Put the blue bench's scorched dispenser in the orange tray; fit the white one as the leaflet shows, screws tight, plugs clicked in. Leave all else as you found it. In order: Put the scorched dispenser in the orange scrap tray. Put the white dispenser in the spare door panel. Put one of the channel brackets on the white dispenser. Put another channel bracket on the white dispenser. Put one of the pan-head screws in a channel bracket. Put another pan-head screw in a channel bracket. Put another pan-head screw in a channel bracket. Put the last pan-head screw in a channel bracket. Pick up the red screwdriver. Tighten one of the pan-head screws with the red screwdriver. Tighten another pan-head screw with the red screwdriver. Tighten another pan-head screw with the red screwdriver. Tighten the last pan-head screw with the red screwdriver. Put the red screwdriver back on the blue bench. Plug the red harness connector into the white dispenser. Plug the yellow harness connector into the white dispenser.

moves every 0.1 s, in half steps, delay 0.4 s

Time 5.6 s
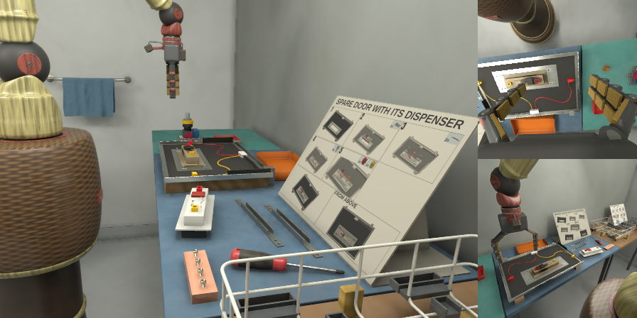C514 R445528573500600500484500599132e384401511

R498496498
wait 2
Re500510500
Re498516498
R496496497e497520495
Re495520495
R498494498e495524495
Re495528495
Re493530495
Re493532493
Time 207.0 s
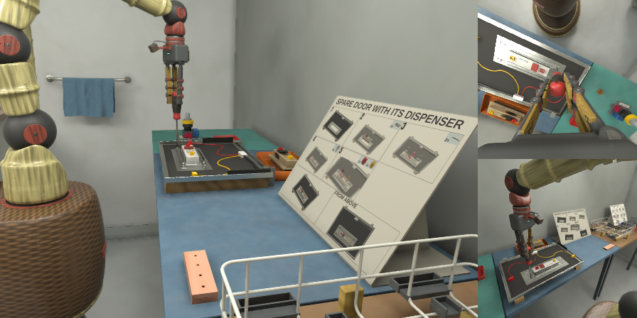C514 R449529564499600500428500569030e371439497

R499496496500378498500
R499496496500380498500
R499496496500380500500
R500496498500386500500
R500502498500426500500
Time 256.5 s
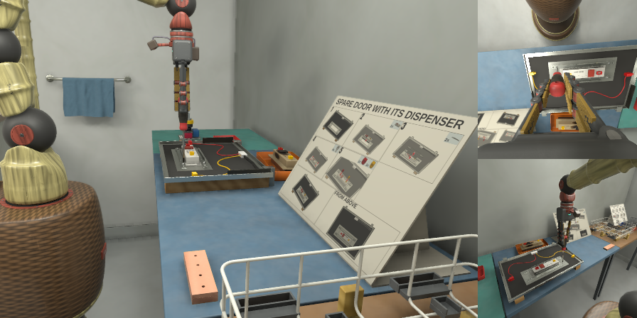C514 R463529511500600500469500595030e363438489

R497496495500378500500
R499496496500378500500
R500496498500380500500
R498498498500388498500
R498502498500426498500
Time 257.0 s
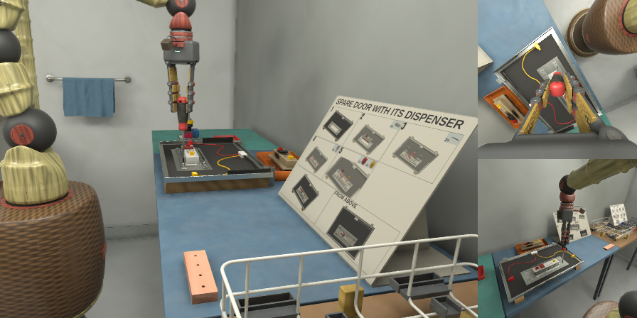C514 R463529511500600500402500518030e363438489

R497508495500476500500
R496506497500542500500
R498502500502592500500
R498500500502616500500
R498500500502622500500
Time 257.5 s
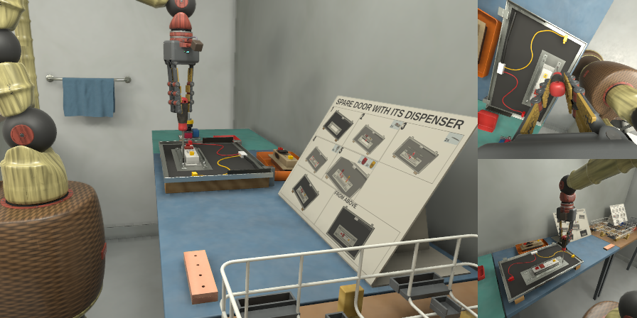C514 R463529511500600500428500431030e363439489

R498500500502624500500
R498500500502624498500
R498500500502622498500
R500500500502622498500
R500500500502624498500
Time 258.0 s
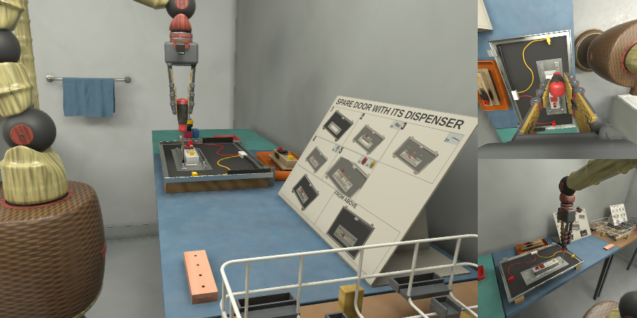C514 R463530511500600499400500494030e363439489

R500500500502624498500
R500500500502624498500
R500500498502622498500
R500500498503622496500
R500500498503624496500
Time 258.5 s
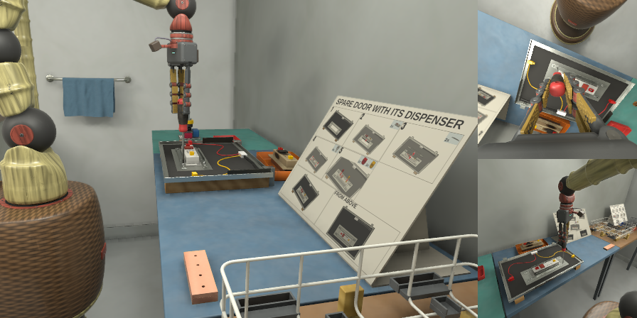C514 R463530511500600499447501585030e364439489

R500500498501624496500
R500500498500624498500
R500500498501622496500
R499500496501622496500
R499500496501624496500
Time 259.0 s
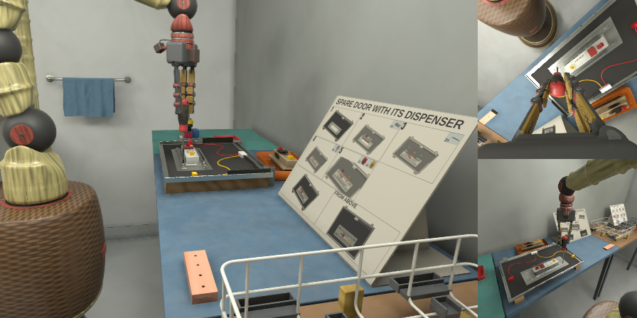C514 R463530511499600499549501587030e364439489

R499500496500624498500
R499500496500624498500
R498500498500616498500
R498494498500576498500
R498488498500524498500
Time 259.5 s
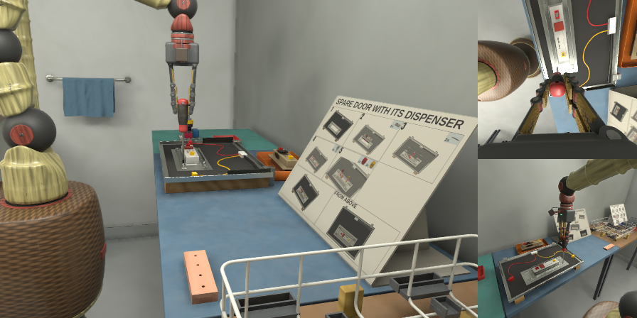C514 R463530511499600500600501498030e364439489

R498488498500458498500
R498492498500410498500
R496496497500384500500
R498496500500380500500
R498496500500380500500
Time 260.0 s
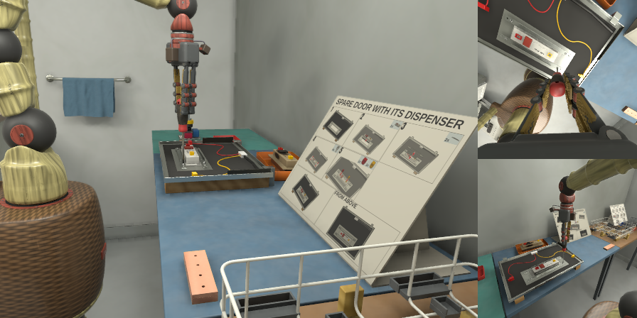C514 R463530511499600500572501431030e364439489

R498496500500380500500
R498496498500378500500
R498496498500378500500
R496496497500378500500
R496496497500380500500
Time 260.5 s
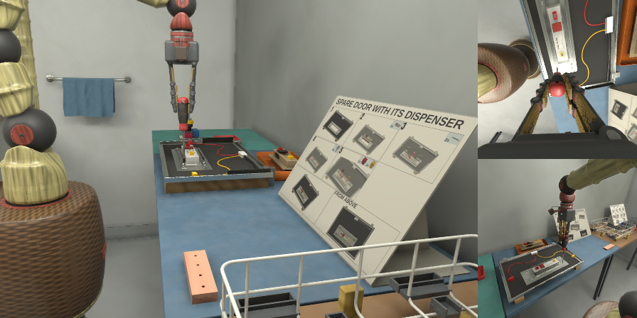C514 R463529511500600500599500517030e363438489

R496496499500380500500
R498496498500378500500
R498498498500378500500
R496498497500378500500
R496496497500380500500
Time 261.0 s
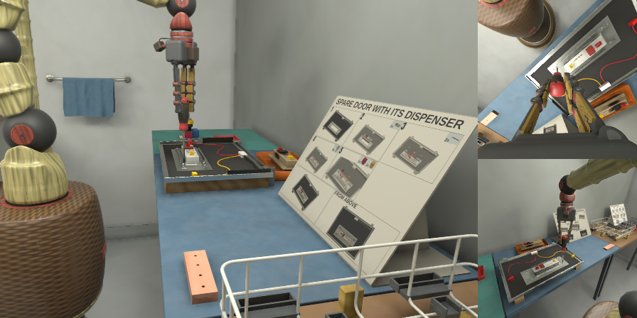C514 R463529511500600500532500595030e363438489

R496496497500380500500
R499496496500378500500
R499496496500378498500
R499496496500378498500
R497496495500380500500
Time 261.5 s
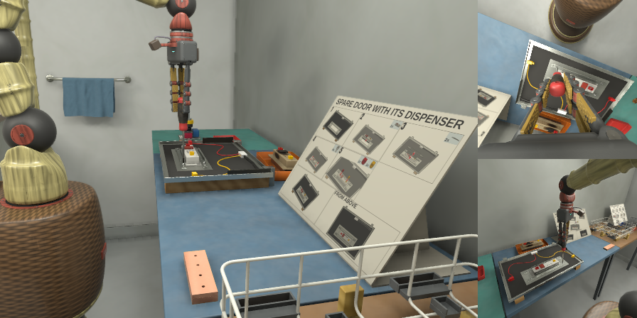C514 R463529511500600500432500574030e363438489

R497498495500380500500
R498498498500386500500
R498502498500426498500
R498508498500470500500
hold
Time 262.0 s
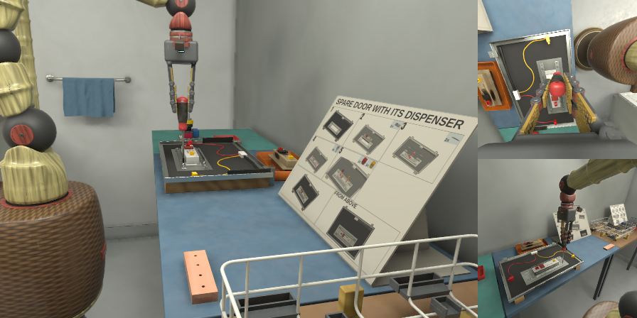C514 R463529511500600500403500476030e363438489

hold
hold
R496500497500548500500
R496500497502596500500
R496500499502620500500
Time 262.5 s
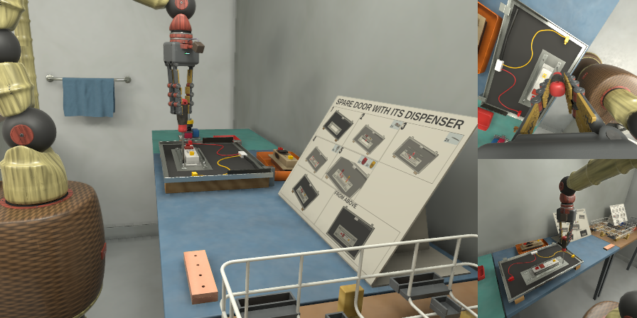C514 R463530511500600500430500429030e363439489

R498500500502622500500
R498500500502624500500
R498500500502624500500
R498500500502624500500
R498500500502622498500
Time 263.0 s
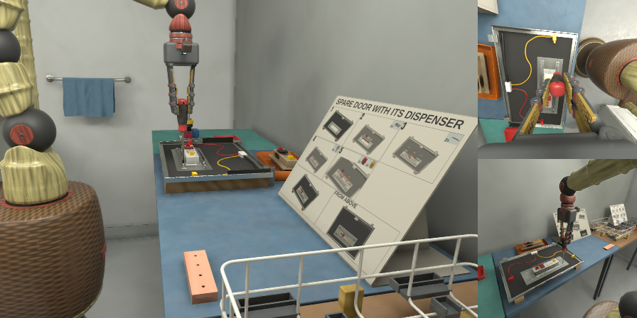C514 R463530510500600500404500474030e363439489

R500500500502622498500
R500500500502624498500
R500500498502624498500
R500500498502624498500
R500500498502622498500
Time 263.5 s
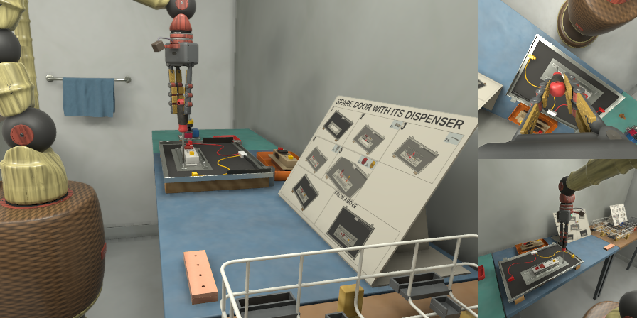C514 R463530511500600499431500572030e363439489

R500500498500622498500
R498500498500624498500
R498500498501624496500
R499500496501624496500
R499500496500624498500
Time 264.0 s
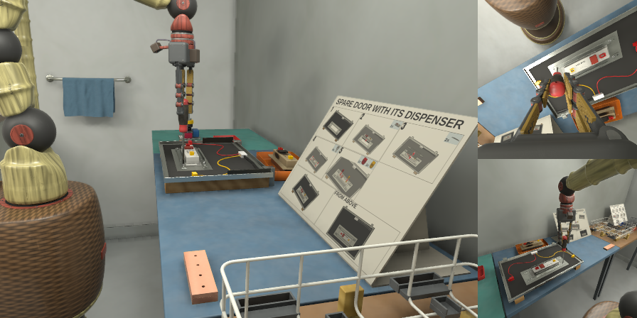C514 R463530511499600499530501595030e364439489

R501500496500624498500
R499500496500624498500
R499500496500622498500
R496500497500614498500
R498494498500576498500
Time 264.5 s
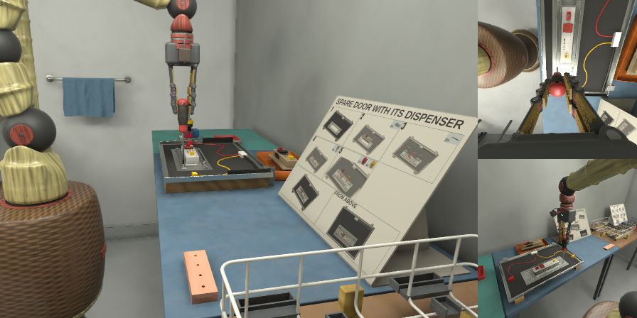C514 R463530511499600500598501519030e364439489

R498488498500526498500
R498488498500460498500
R498492498500410498500
R498496500498384500500
R498496500500380500500
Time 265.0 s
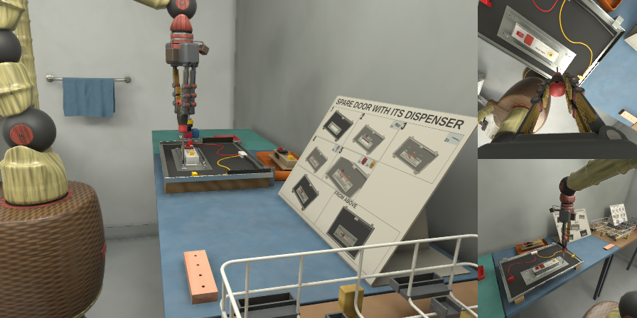C514 R463530510500600500573500432030e364439489

R498496500500378502500
R498496498500378500500
R498496498500380500500
R496496497500380500500
R496496497500380500500
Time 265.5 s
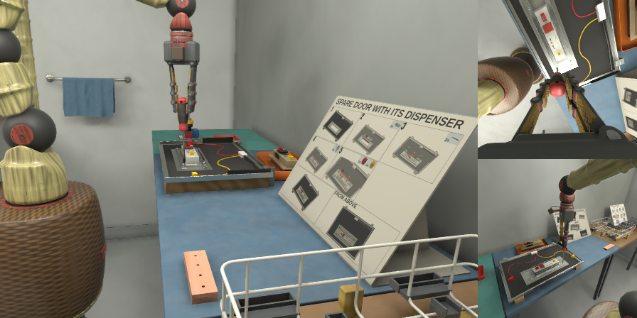C514 R463529511500600500600500496030e363438489

R498496500500378500500
R498496498500378500500
R496496497500378500500
R496498497500380500500
R496496497500380500500
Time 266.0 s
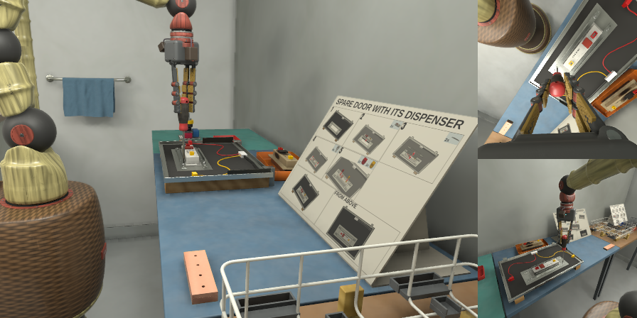C514 R463529511500600500552500586030e363438489

R498496498500378500500
R498496498500378500500
R497498495500378500500
R497498495500380500500
R497496495500380498500
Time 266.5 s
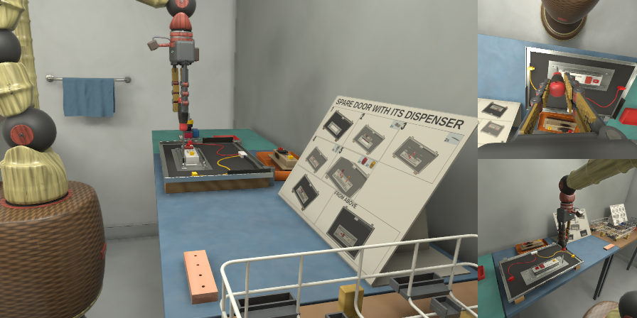C514 R463529511500600500450500586030e363438489

R498496498500378498500
R498496498500378500500
R499498496500386500500
R499504496500426500500
R498508498500478500500
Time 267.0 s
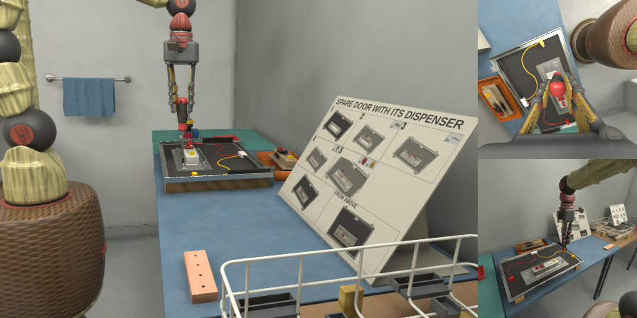C514 R463529511500600500400500497030e363438489

R496506499500542500500
R496500499500592500500
R498500500502616500500
R498500500502622500500
R498500500502622500500
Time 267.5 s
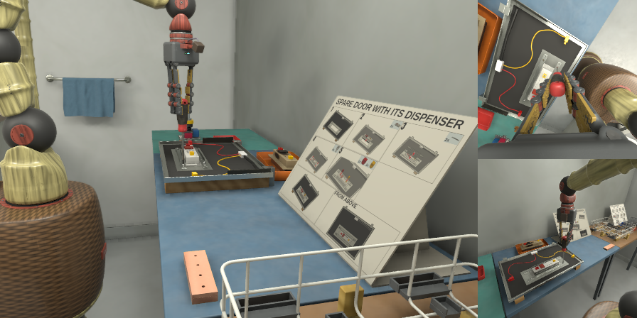C514 R463530510500600500428500430030e363439489

R498500500502622500500
R498500500502622500500
R500500500502622498500
R500500498502622498500
R500500498502622498500
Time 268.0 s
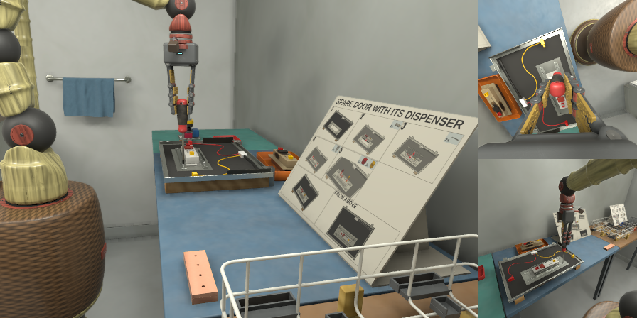C514 R463530511500600499401500517030e363439489

R500500498502622498500
R500500498502622498500
R498500498502622498500
R498500498500622498500
R498500498500622498500
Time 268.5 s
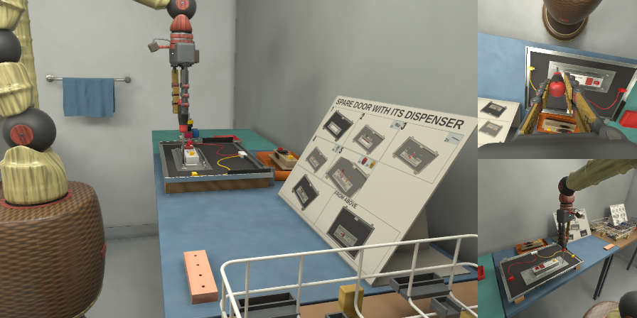C514 R463530511499600499467501595030e364439489

R500500498500622498500
R500500498500622498500
R499500496500622498500
R499500496500622498500
R499500496500622498500
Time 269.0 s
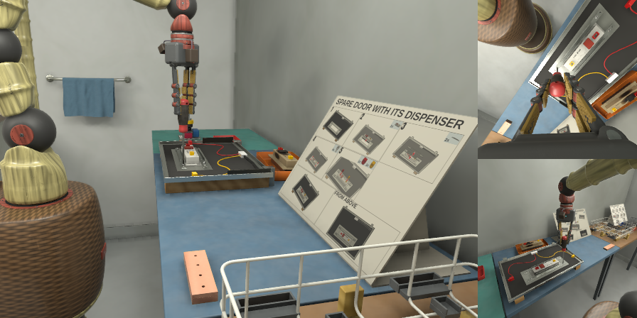C514 R463530511499600499567501574030e364439489

R498500498500622498500
R498500498500614498500
R498500498500574498500
R498500498500530498500
hold
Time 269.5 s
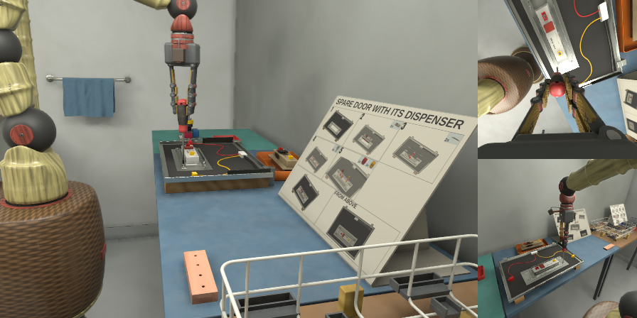C514 R463530511499600500597501476030e364439489

hold
R498494498
R498488498500492498500
R498488498500452498500
R498490498500408498500
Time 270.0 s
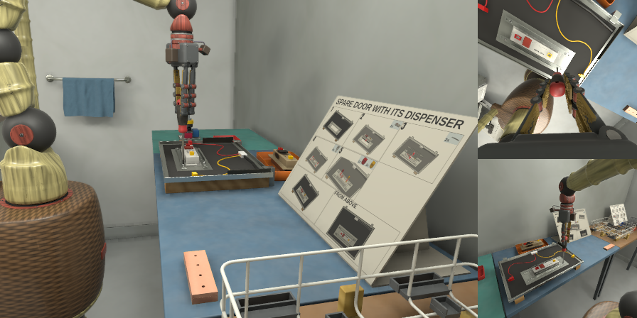C514 R463530511500600500571500429030e364439489

R498496498500384500500
R498496498500380500500
R498496498500380502500
R498496500500378500500
R498496500500378500500
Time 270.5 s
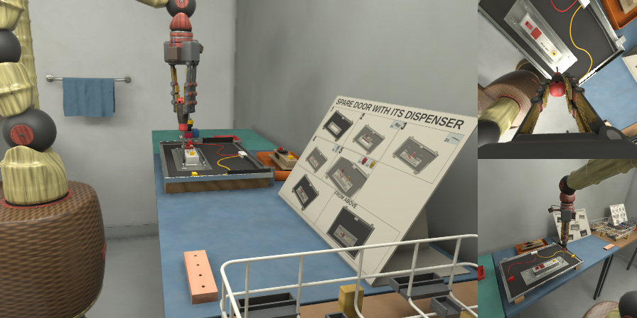C514 R463529511501600500594499465030e363438489

R496496499500378500500
R496496497500380500500
R498498498500380500500
R498498498500380500500
R496496497500378500500
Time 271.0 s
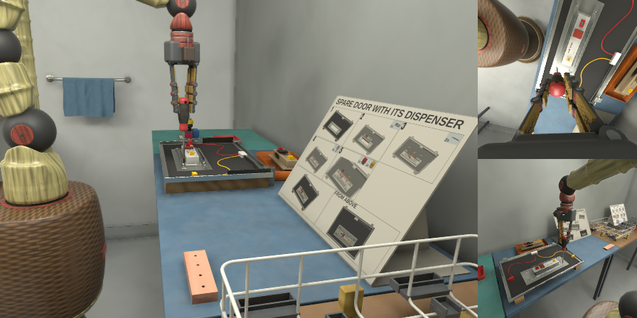C514 R463529511500600500576500565030e363438489

R496496497500378500500
R496496497500378500500
R498496498500380500500
R498496498500380500500
R497496495500378500500
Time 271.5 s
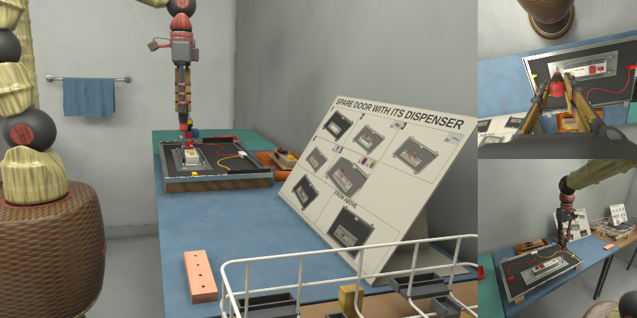C514 R463529511500600500479500598030e363438489

R497496495500378498500
R497496495500378498500
R498496498500380500500
R498498498500380500500
R501498496500386500500
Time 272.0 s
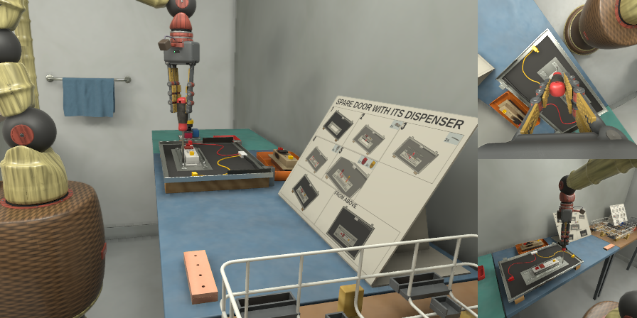C514 R463529511499600500404499529030e363438489

R499504496500426500500
R496508497500478500500
R496506499500542500500
R496500499500590500500
R498500500502616500500
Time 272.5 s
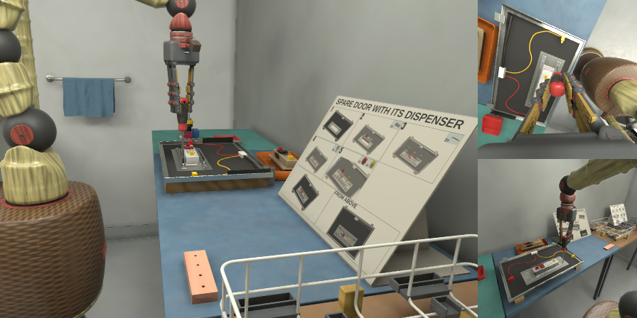C514 R463529511500600500426500433030e363438489

R498500498502622500500
R498500500502622500500
R498500500502622500500
R498500500502622500500
R500500500502622500500
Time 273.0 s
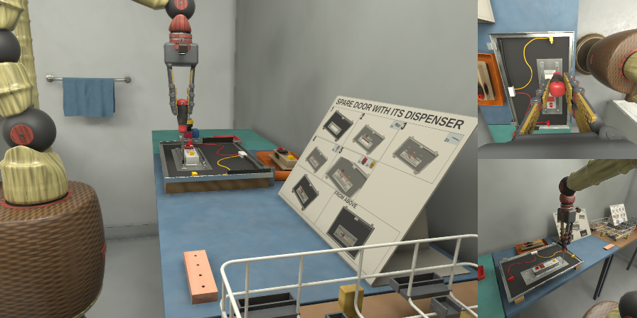C514 R463530511500600499401500485030e363439489

R500500500502620498500
R500500500502620498500
R498500498502622498500
R500500498502622498500
R500500498502622498500
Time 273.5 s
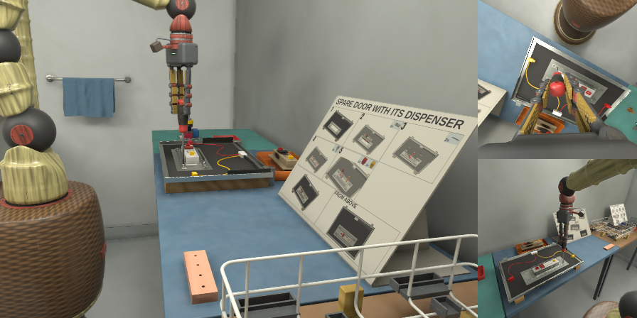C514 R463530511500600499439501580030e364439489

R500500498502622498500
R498500498502622498500
R498500498500622498500
R498500498500622498500
R498500498500622498500
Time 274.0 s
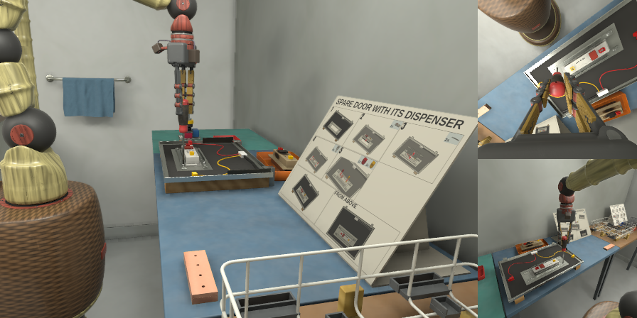C514 R463531511499600499541501591030e364439489

R499500496500622498500
R499500496500620498500
R499500496500620498500
R499500496500614498500
R498494498500576498500
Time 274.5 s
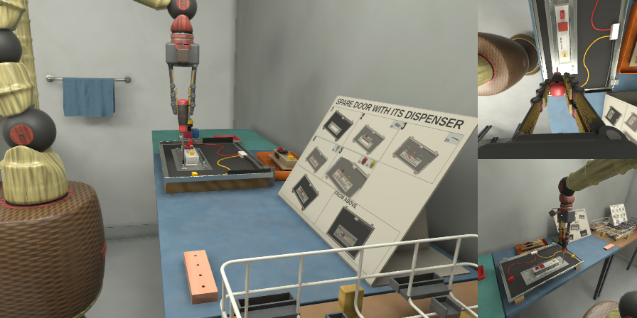C514 R463531511499600499600501508030e364439489

R498488498500524498500
R498488498500458498500
R498490498500408498500
R498496498500384500500
R498496500500380500500
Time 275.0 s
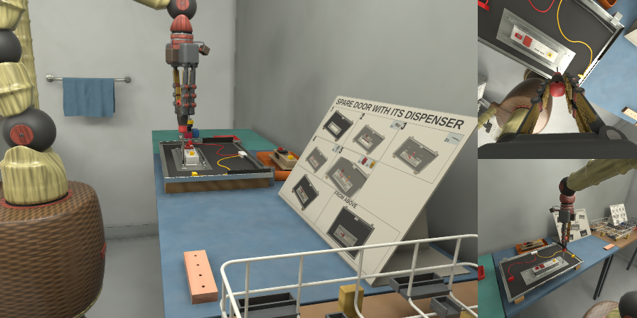C514 R463530511500600500571500430030e364439489

R498496500500378500500
R498496500500378500500
R498496498500380500500
R498496498500380500500
R498496498500378500500
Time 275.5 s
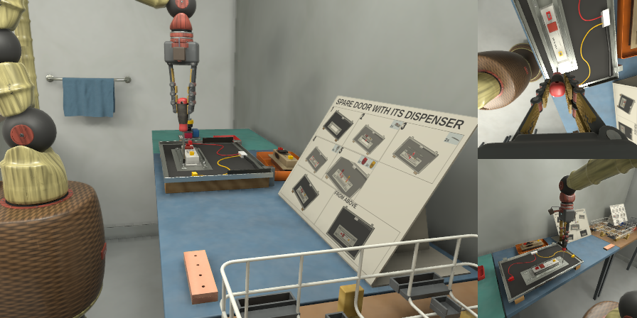C514 R463529511500600500600500506030e363438489

R496496497500378500500
R496498497500378500500
R496496497498380500500
R496496497498380500500
R496496497500378500500
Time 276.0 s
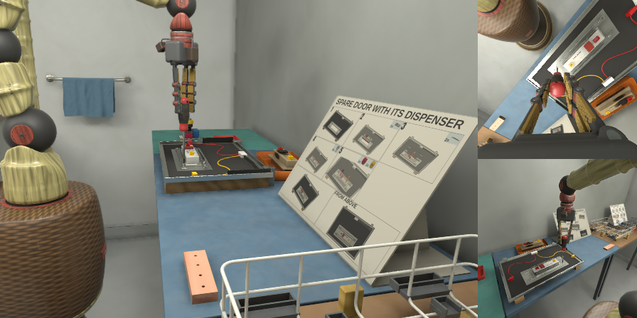C514 R463529511500600500542500591030e363438489

R496498497500378500500
R498498498500378500500
R498496498500380500500
R498496498500380500500
R497496495500378500500
